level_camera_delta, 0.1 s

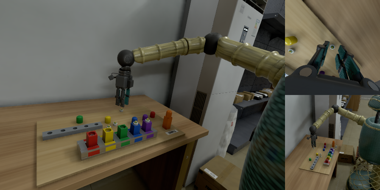R -74 287 736, 0 100 0, 43 -1 90, 30. Camera 355, 4 30 95, 99 -13 0

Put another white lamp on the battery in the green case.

R500513499500500500495
